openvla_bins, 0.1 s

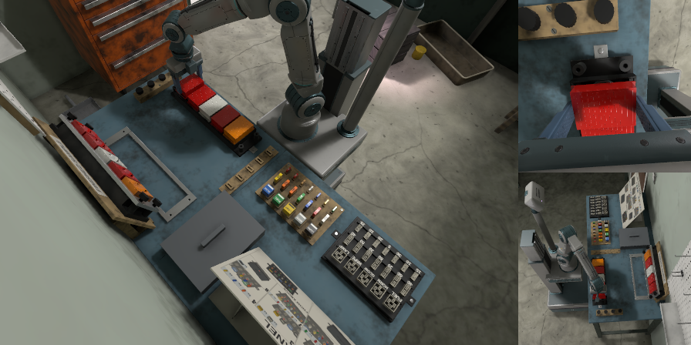R -250 -322 1065, -4 47 88, 70 -61 36, 83. Base. Camera 873, 5 -47 -88

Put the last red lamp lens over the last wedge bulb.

128 129 129 128 128 128 163 128 128 128
